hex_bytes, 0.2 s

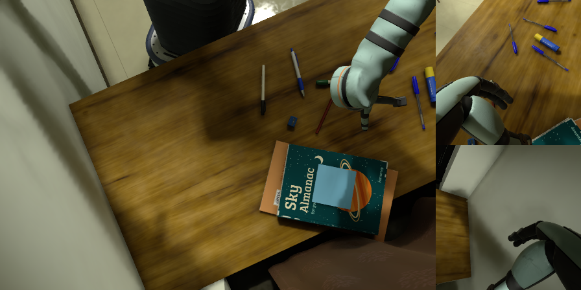R -236 564 351, 0 100 0, -35 0 -94, 81, tips 13 -10 103, 18 89 104, 3 90 105. L 329 916 173, 31 76 -57, -15 -56 -82, 50, tips 12 -8 104, 18 -70 105, 4 -71 105. Camera 1087, 0 99 12, 100 0 0

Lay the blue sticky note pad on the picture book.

done
